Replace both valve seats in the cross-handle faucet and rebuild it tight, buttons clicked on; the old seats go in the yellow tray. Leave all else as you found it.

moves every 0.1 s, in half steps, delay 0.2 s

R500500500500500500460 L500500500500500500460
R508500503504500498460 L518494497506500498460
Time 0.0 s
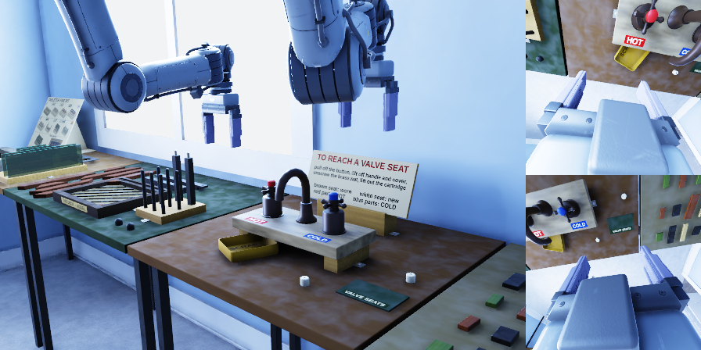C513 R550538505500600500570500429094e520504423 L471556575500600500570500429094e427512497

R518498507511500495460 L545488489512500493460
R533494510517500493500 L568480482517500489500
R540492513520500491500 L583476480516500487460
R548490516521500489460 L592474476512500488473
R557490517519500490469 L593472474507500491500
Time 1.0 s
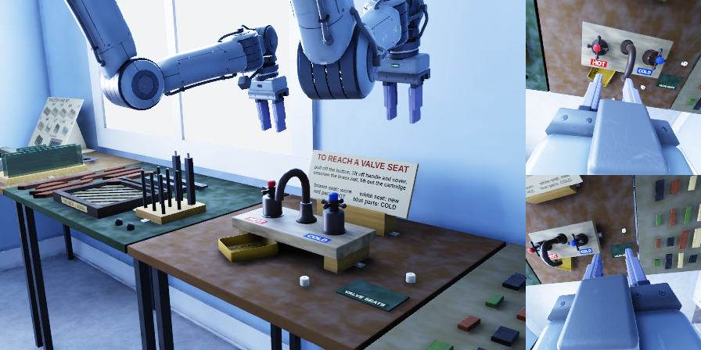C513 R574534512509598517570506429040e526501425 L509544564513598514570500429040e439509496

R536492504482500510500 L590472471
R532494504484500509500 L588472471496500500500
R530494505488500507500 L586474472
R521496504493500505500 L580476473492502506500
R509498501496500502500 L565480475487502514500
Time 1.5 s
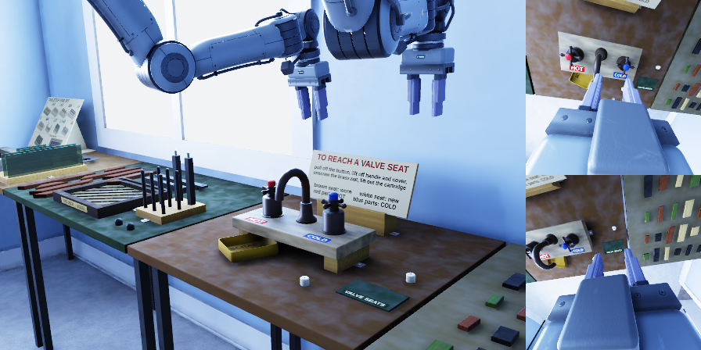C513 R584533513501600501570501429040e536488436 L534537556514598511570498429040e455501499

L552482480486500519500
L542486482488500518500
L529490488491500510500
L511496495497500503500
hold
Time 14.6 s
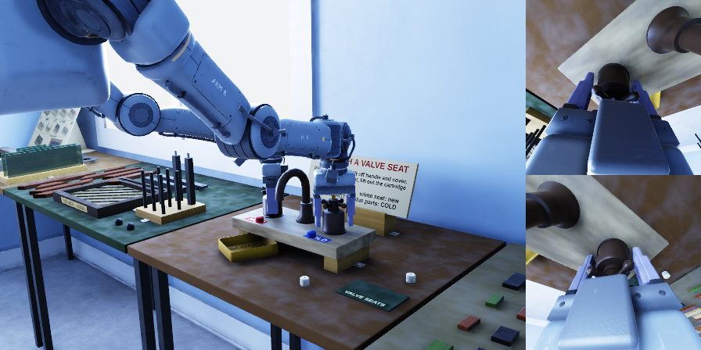C513 R539603546500600500600500499068e491532471 L502603584500600500500500400068e425529539

hold
hold
hold
hold
hold
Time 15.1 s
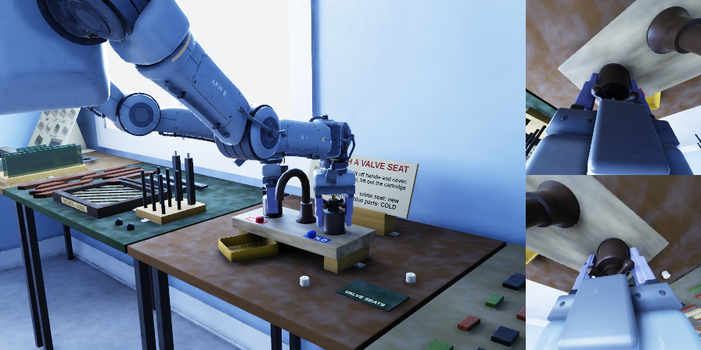C513 R539603546500600500600500499054e491532471 L502603584500600500500500400054e425529539

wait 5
R501500502e492502501
R501490502e489506500 L500490500
R500468500e492510497 L500468500
R501442502e493508494 L501444502
R503426503 L503426503
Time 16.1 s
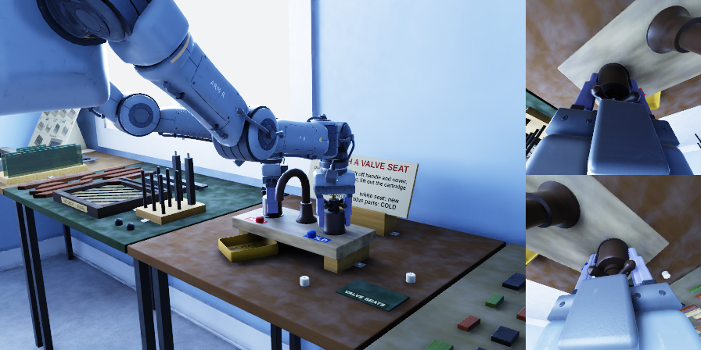C513 R539602546499600500600501499054e490534471 L502603583500600500500500400054e425531539

R503420503 L503418503
R503400503 L503400503
R500416500502500499500 L500414504
R501444493503500497500 L496444506499500498500
R504466479505500496500 L491462515502500495500
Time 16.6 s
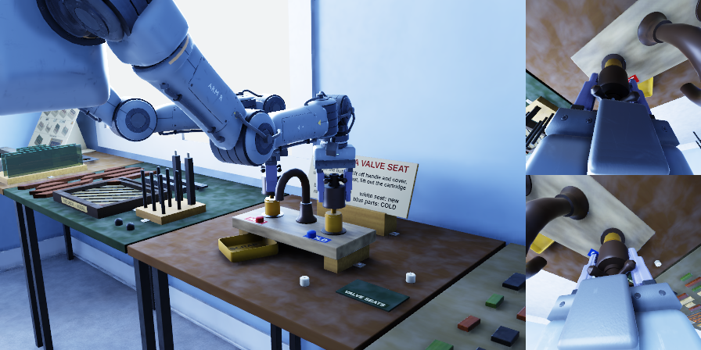C513 R539581546500600501600500499054e489534471 L502582584500600500500500400054e423532538

R510480461510500493500 L480476530507500491500
R514504446511500491500 L470498541508500488500
R513534434509500492500 L460528543509500490500
R514554427508500492500 L454548541505500496500
R515566422 L448566537496500506500
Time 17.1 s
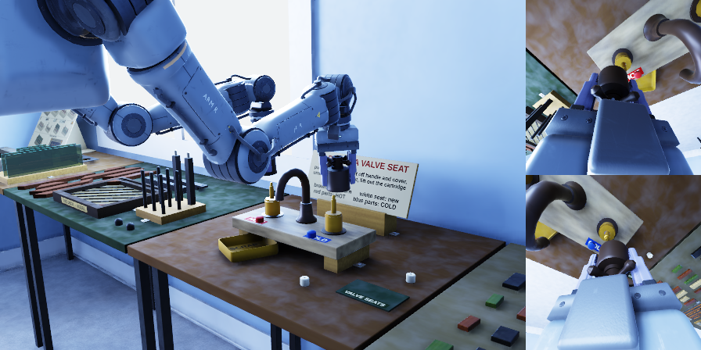C513 R542577536506599508600494499054e484545460 L497577591508600505500505400054e417538539

R515570422499500498500 L442576533491500515500
R513572423496500502500 L438580528490500513500
R511576424492500506500 L440580521494500507500
R509578429487500510500 L443582513
R508576436486500513500 L453578511
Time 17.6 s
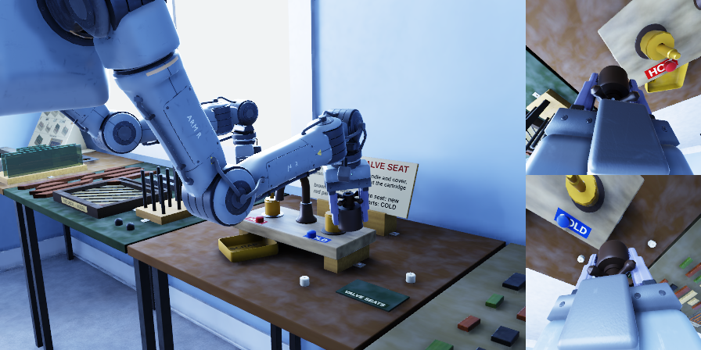C513 R545594517508599510600492499054e479554447 L483594600502600501499501400054e412540542

R509568449491500508500 L465570509
R506558463495500504500 L476558504
R503546477 L486546502
R503536488 L492536501
R502526495 L497524503
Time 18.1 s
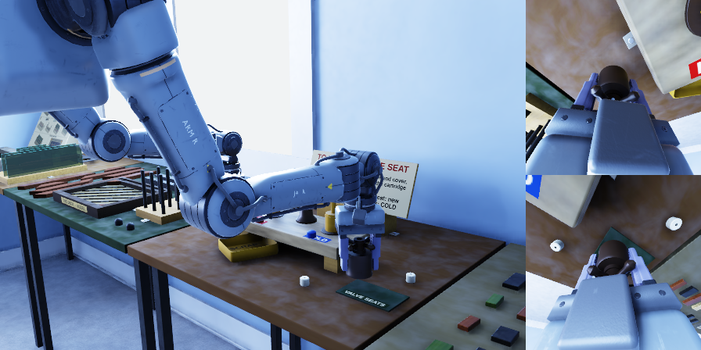C513 R547615500500600500600500500054e479556440 L471616602500600500500500400054e405544542

R501516497 L501514502
R500508500
hold
L499502498
hold
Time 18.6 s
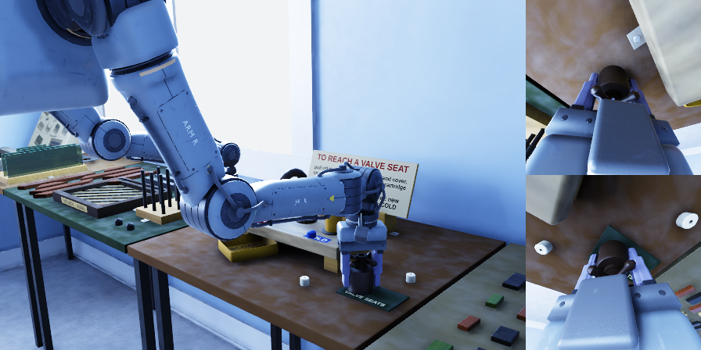C513 R547620499500600500600500499054e480556439 L470621602500600500500500400054e405544543

R500498500500500500500
hold
hold
hold
R500500500500500500514 L499502498500500500514
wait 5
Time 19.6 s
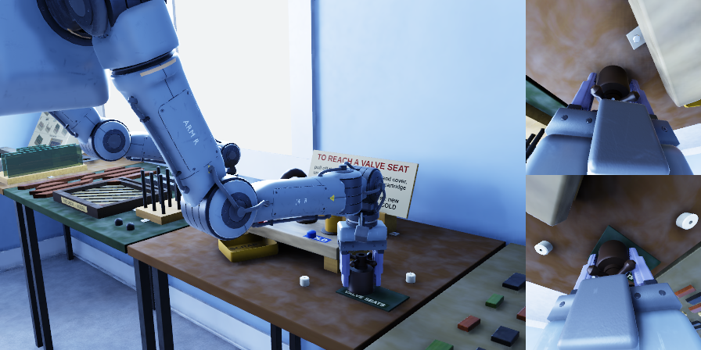C513 R547620499500600500600500499068e480556440 L470622602500600500499500400068e405544543

R500494500 L501492502
R500476500 L503464501
R499454503 L504436500
R500438504 L504420500
R500432504502500499500 L504422500500504500486
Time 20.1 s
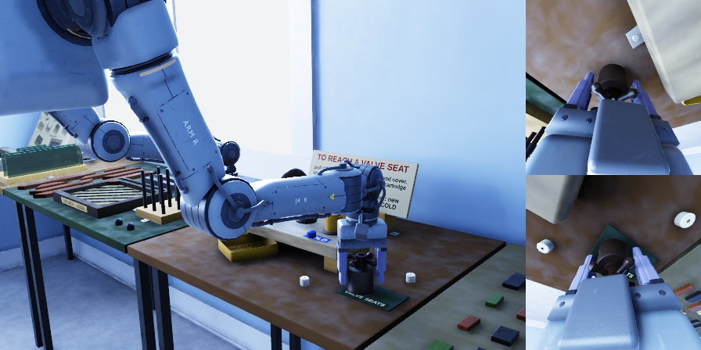C513 R547616499500600500600500499068e479556440 L470616602500600500500500400068e404545542

R498438505501502497500 L513434499500510500500
R494448511503506497486 L523450497498518501500
R492460521505510496500 L533466495498528501500
R489472531508514494500 L536478493500534500500
R486480539511520491500 L537484491500536500500
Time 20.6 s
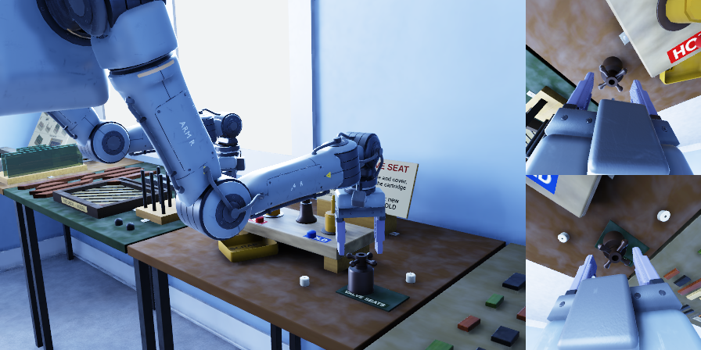C513 R546600501502600502600498496068e477556442 L474599602500600500489500401067e407543542

R484486544511522491500 L537484489500536500500
R484486548511524495500 L536484487500536500500
R482486551510526498500 L538484486500536500500
R482486555509528501500 L537486484500536500500
R482486555506530504500 L535486481500536500500
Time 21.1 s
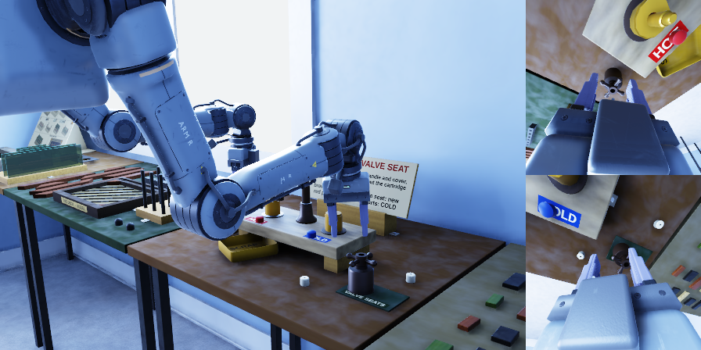C513 R542595513509599510597493476054e475556443 L484594599500600500456500410054e414537544

R482486555502528506500 L533484480500536500500
R483486557502528506500 L532484478500536500500
R487486556502528506500 L531488476500536500500
R490486554499528507500 L530490472499536498500
R495490550495526509500 L528494473499536498500
